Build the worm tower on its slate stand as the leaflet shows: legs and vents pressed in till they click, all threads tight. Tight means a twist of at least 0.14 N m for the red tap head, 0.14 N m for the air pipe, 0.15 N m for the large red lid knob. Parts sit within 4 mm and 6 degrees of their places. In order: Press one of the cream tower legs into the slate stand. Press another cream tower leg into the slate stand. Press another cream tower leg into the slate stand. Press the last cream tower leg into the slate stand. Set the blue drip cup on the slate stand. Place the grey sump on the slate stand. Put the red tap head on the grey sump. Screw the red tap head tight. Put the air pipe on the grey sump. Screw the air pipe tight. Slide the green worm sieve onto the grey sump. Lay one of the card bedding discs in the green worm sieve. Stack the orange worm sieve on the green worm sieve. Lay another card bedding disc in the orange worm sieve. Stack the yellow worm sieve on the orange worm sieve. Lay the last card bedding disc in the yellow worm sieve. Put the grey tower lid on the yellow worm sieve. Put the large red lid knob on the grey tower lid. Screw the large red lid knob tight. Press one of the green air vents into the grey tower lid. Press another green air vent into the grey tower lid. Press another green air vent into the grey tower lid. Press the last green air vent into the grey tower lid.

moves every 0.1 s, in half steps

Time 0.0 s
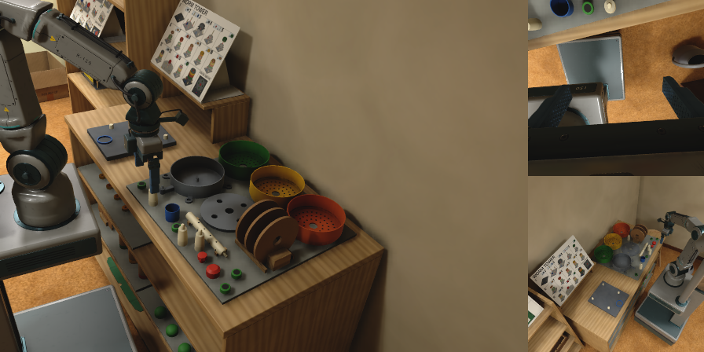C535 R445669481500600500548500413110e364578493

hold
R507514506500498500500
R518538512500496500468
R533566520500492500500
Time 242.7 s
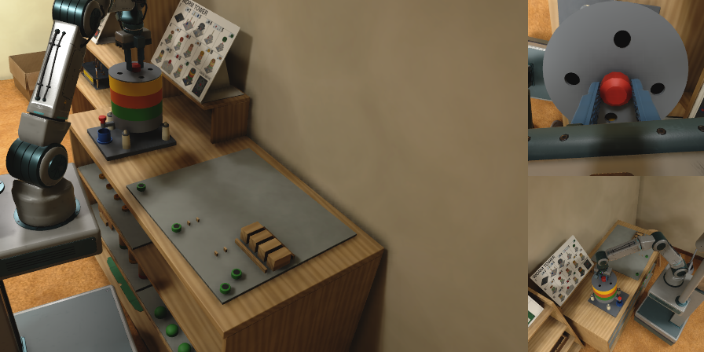C535 R404664634500600500576499566036e390595547

R500500500499612503500
R500500500498614501500
R499500498500614500500
R499500498501614502500
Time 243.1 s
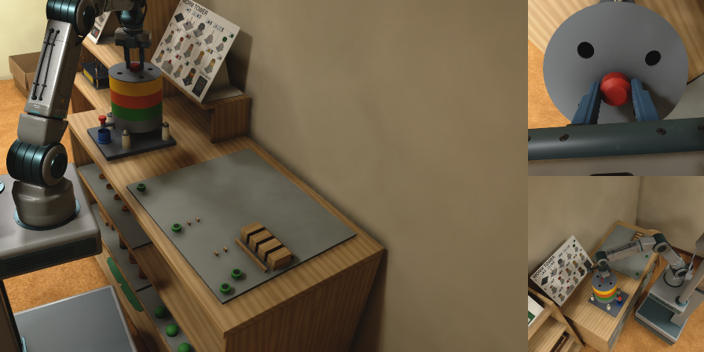C535 R404664634501600500600499492036e386595548

R499500498501614502500
R500500500501614502500
R500500500501614502500e475502507
R500500500501614502500
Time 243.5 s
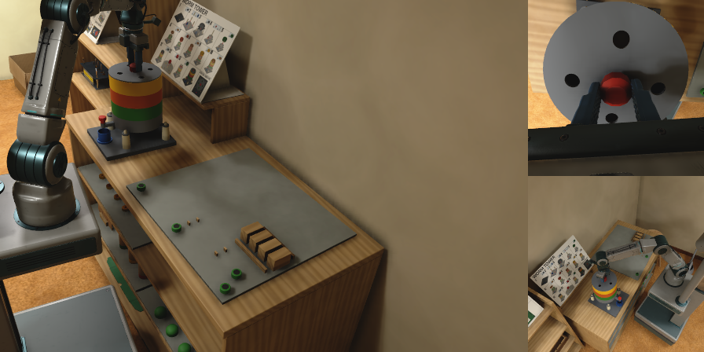C535 R404664634501600500571499430036e382595549

R499500498501614502500
R500500500501614502500
R500500500501614502500
R500500500503612501500
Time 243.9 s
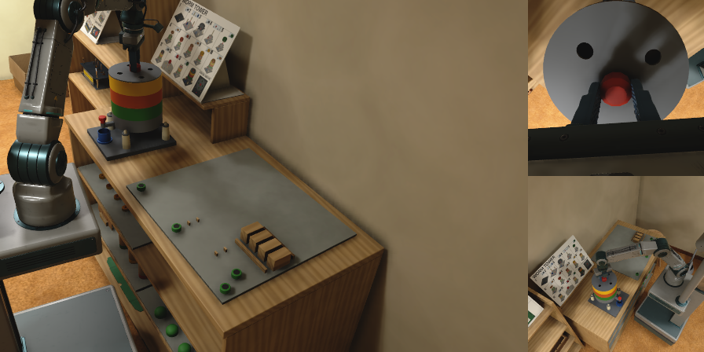C535 R404664634500600499489499401036e378595550

R500500500502612499500
R500500500500614500500
R500500500500614500500
R500500500502614499500
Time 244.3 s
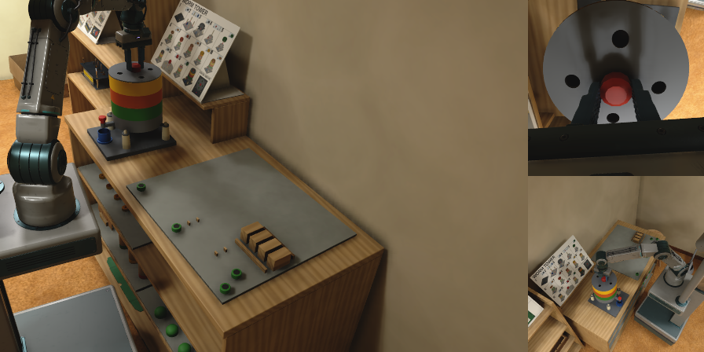C535 R404664634500600499422499438036e374596552

R500500500502614499500
R500502500500614500500
R500500500500600500500e474510509
R500500500500574500500
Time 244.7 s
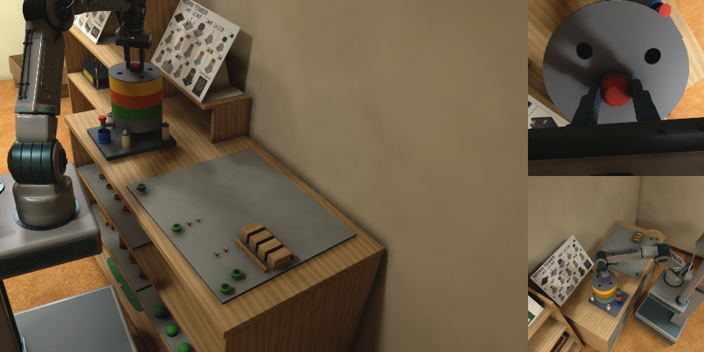C535 R404664634500600500400500510036e370598553

R500500500500544500512
R500500500500520500500
hold
hold
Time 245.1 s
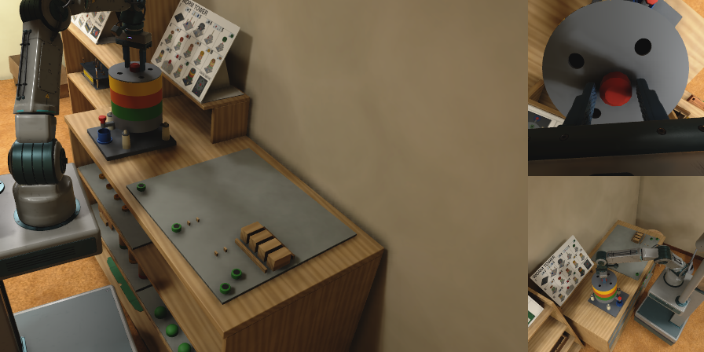C535 R404665634500600500405500530048e368598554

R500500500500480500500
R502500499500446500500
R502500499500414500500
R501500497500396500500
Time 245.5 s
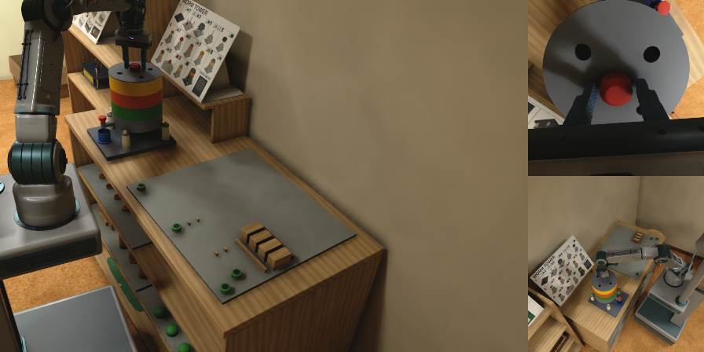C535 R404665634500600500400500498048e370598553

R499500498500390500500
R500500500500386500500
R500498500502386499500
R500498500502386499500
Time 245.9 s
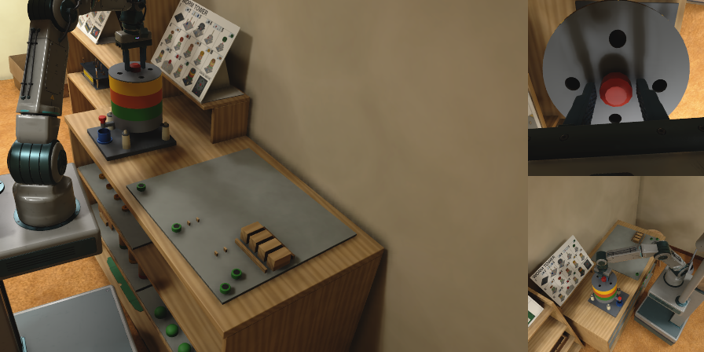C535 R404665634500600500431500428048e374596551

R500498500500386500500
R500500500500386500500
R500500500500388500500
R499500498500388500500
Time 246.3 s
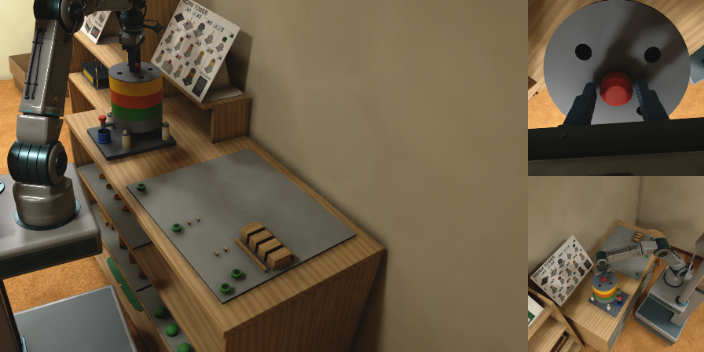C535 R404665634500600500494500400048e379595550

R500500500500386500500
R500500500500386500500
R502498499500386500500
R502500499500386500500
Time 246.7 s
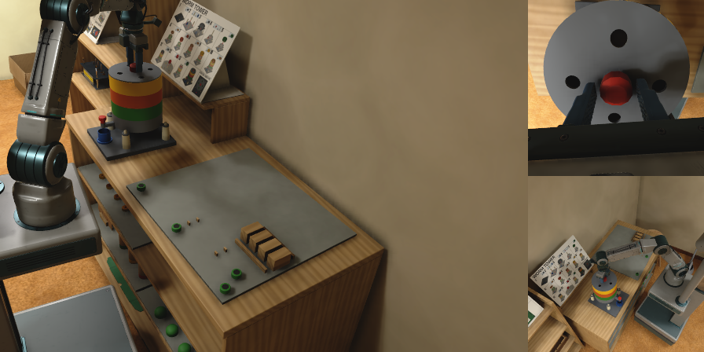C535 R404664634500600500574500433048e383595549

R500500500500386500500e513500499
R500500500500386500500
R499500498499386498500
R502500499500388500500
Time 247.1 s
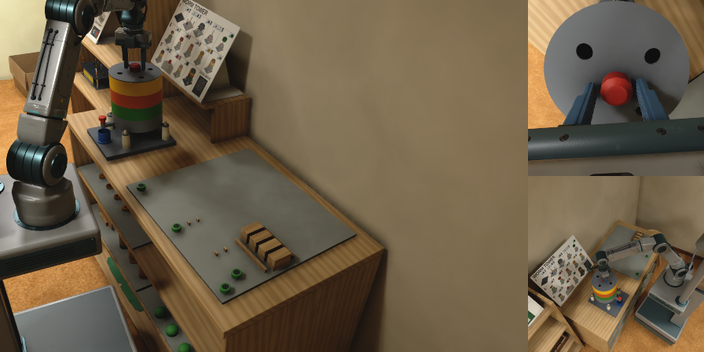C535 R404664634500600500600500497048e386595548

R500500500500388500500
R500500500502386499500
R500500500502386499500
R499498498500386500500
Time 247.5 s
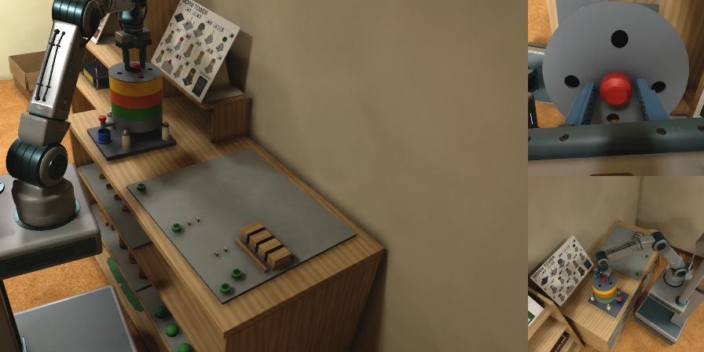C535 R404665634500600500565500576048e391595547

R500500500500386500500
R500500500500386500500
R502500499500388500500
R500500500500388500500
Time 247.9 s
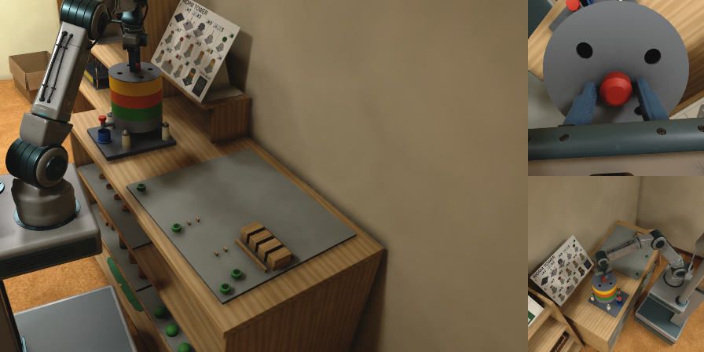C535 R404665634500600500492500600048e395596547

R500500500502386499500
R500500500502386499500
R499500498500386500500
R500500500500386500500e515504500
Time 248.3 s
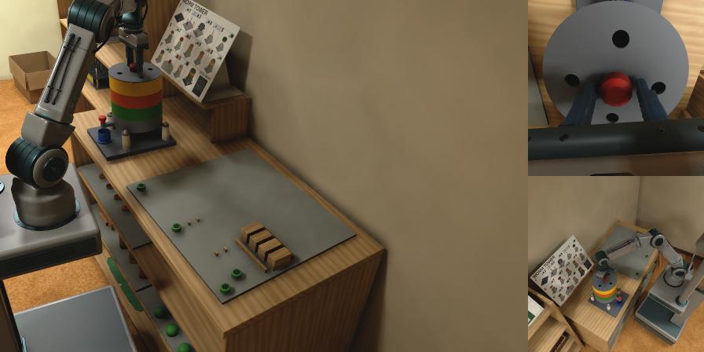C535 R404665634500600500423500563048e400597546

R500498500500400500500
R502498499500426500500
R502500499500456500500
hold
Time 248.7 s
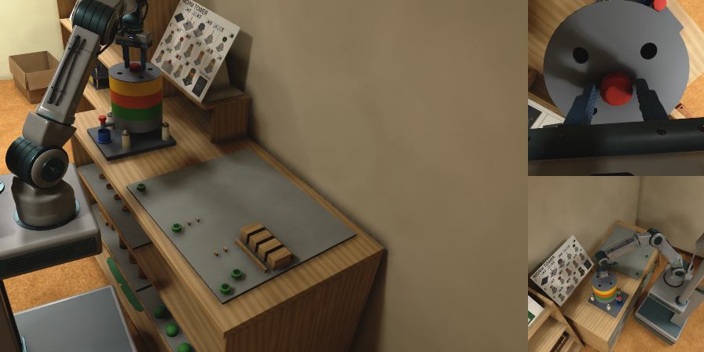C535 R404665634500600500401500516048e402597546

hold
R500500500500500500500
R500500500
R500500500500500500476
hold
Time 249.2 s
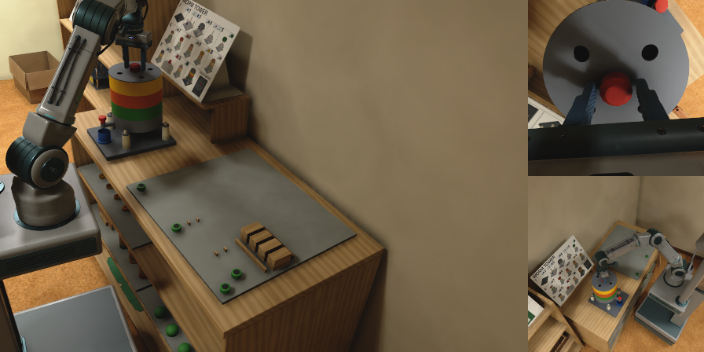C535 R404665634500600500401500512046e402597546

hold
hold
R500500500500506500500
R500500500500536500500
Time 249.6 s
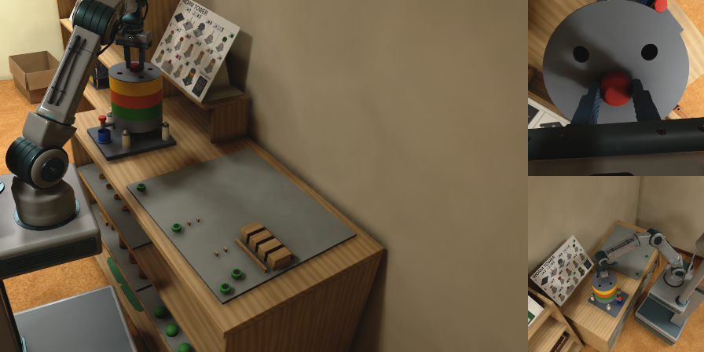C535 R404665634500600500401500515036e402597546

R499500498500570500500
R499500498500596500500
R500500500500608500500
R500500500500612500500
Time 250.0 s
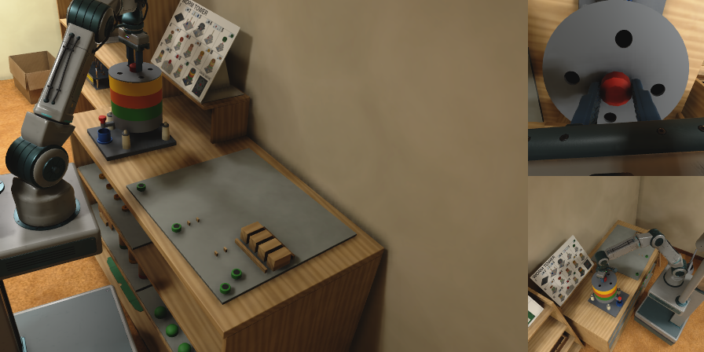C535 R404665634500600500433500574036e399596546

R500500500500614500500
R500500500500614500500
R500500500500614500500
R500500500500612500500
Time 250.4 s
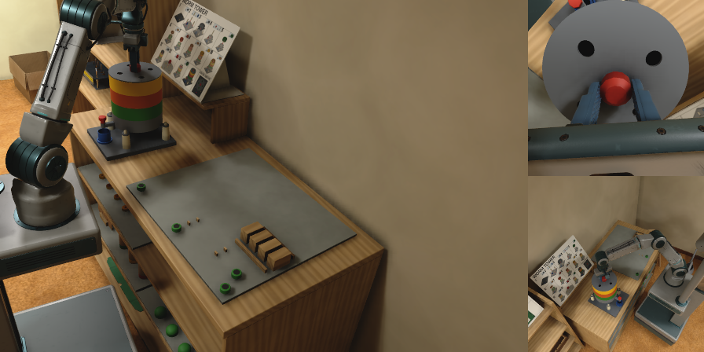C535 R404665634500600500506500600036e394595547

R500500500500614500500
R500500500500614500500
R500500500501614502500
R500500500501614502500
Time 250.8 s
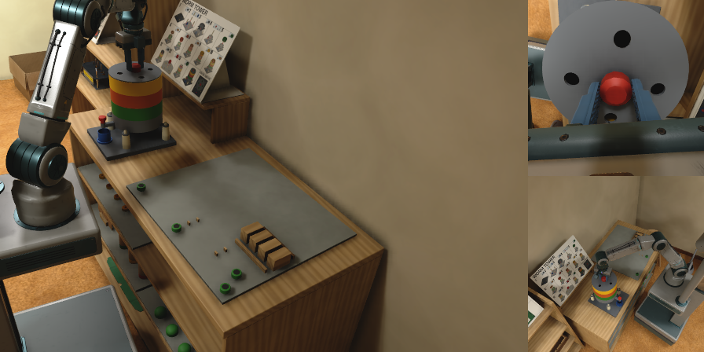C535 R404665634500600500575500566036e391595547

R500500500500614500500
R500500500500614500500
R500500500500614500500
R499500498501612502500e474500505
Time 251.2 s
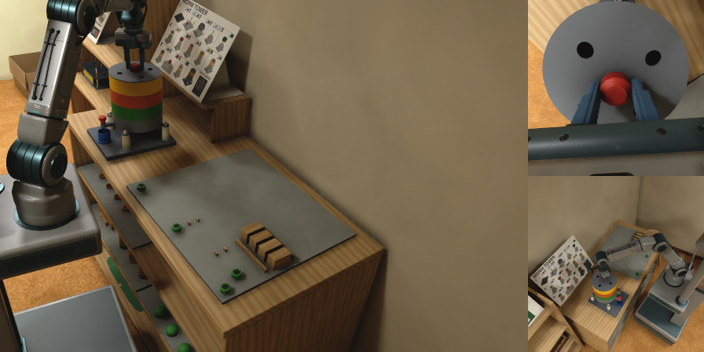C535 R404665634500600500600500492036e387595548

R500500500501612502500
R500500500500614500500
R500502500501614502500
R499502498501614502500
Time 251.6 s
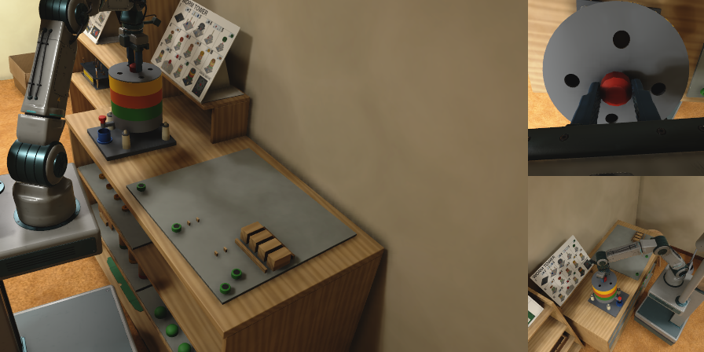C535 R404665634500600500564500423036e382595549

R500502500501614502500
R500502500501614502500
R500502500501614502500
R500502500501614502500
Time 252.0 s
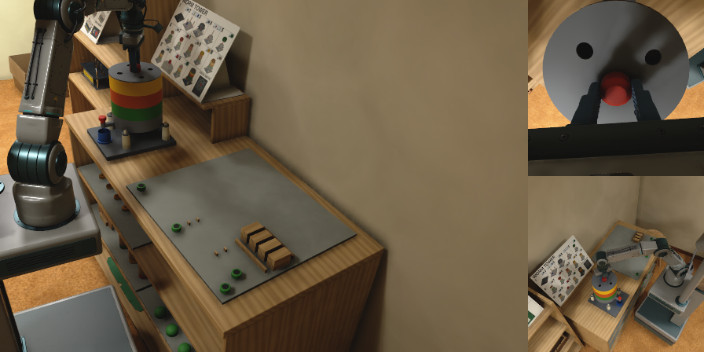C535 R404665634500600500490500401036e378595550

R500502500500614500500
R500502500500614500500
R500502500500614500500
R500502500500614500500
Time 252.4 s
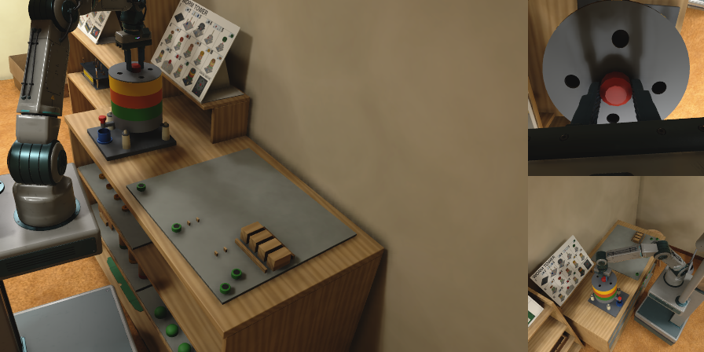C535 R404665634500600500421500438036e375596551

R500502500500614500500
R500502500500612500500e471506508
R500502500500608500500
R500502500500588500500
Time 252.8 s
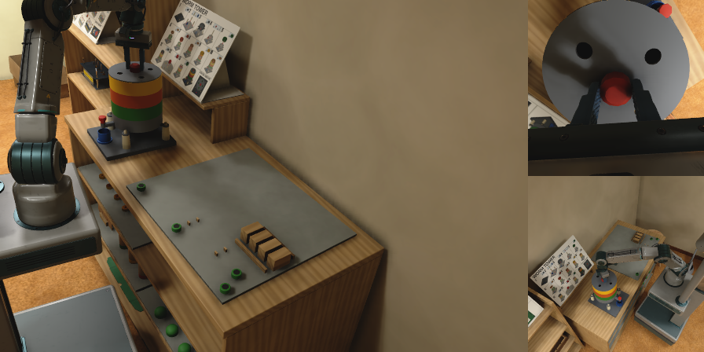C535 R404665634500600500401500510036e369598553

R500502500500560500512
R500502500500530500500
hold
R501498497500502500500
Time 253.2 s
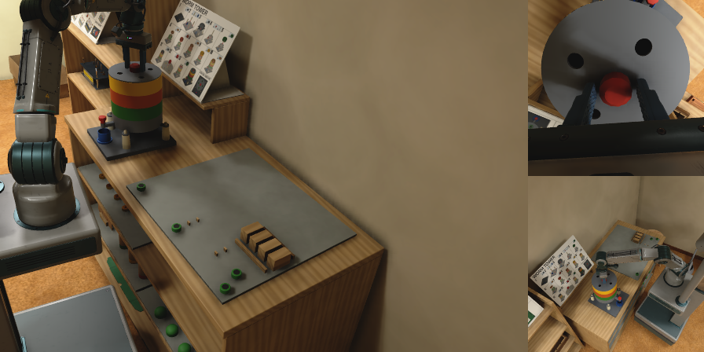C535 R404665634500600500404500529048e368598554

R499498498500494500500
R500500500500464500500
R500500500500430500500
R502500499500404500500
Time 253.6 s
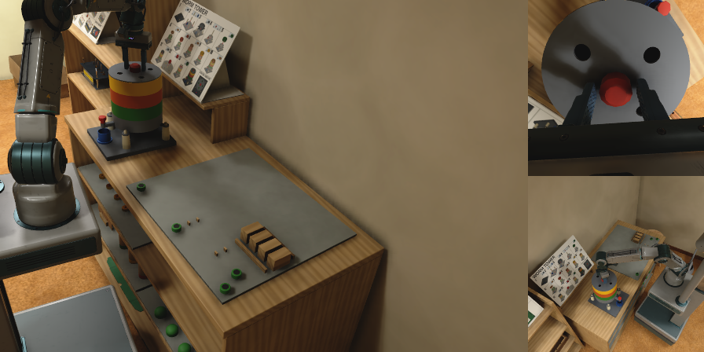C535 R404665634500600500400500498048e369598553

R500498500500392500500
R500500500502388499500
R502500499502386499500
R501498497500386500500
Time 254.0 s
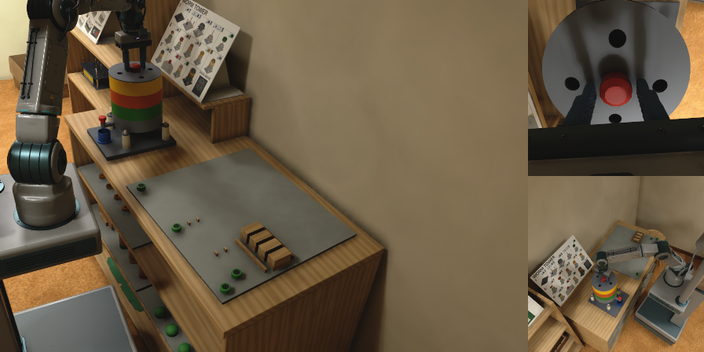C535 R404665634500600500431501428048e374596551

R500500500500386500500
R500500500500386500500
R500500500500386500500
R500498500500388500500
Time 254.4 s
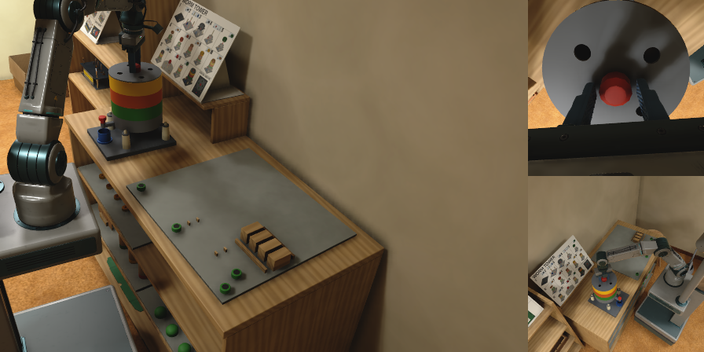C535 R404665634500600500494500400048e378595550

R500500500500388500500
R500500500500386500500
R500500500500386500500
R500500500500386500500e512500497
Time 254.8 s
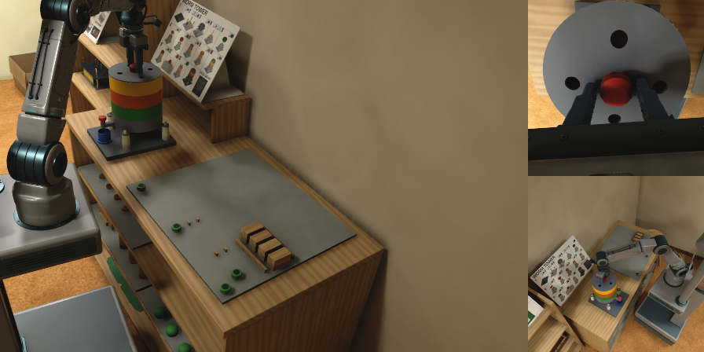C535 R404665634500600500574500433048e383595549

R499500498500386500500
R499500498500386500500
R502500499500386500500
R502500499500388500500
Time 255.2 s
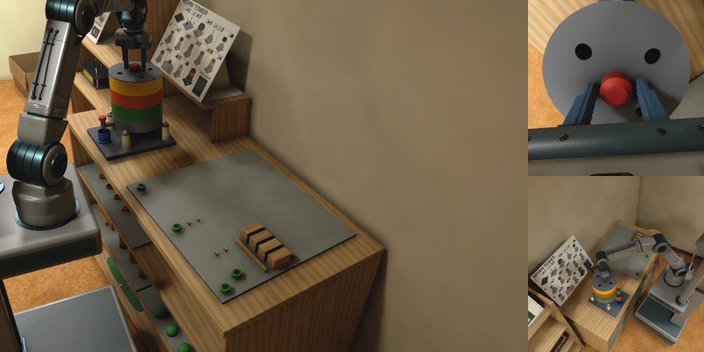C535 R404665634500600500600500506048e386595548

R500500500502388499500
R500500500502386499500
R500498500500386500500
R500500500499386498500
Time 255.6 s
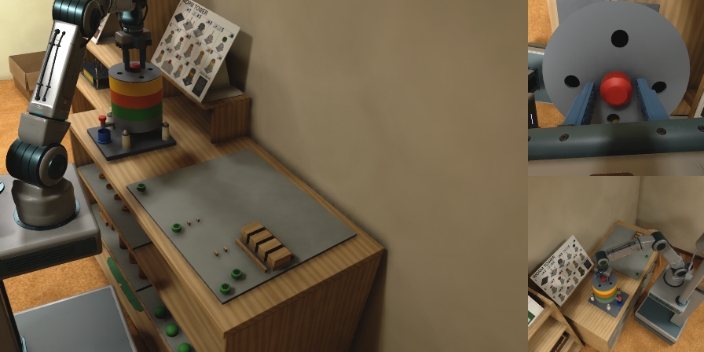C535 R404665634500600500565500576048e390595547

R500500500499386498500
R499500498500386500500
R502498499500388500500
R502500499500388500500
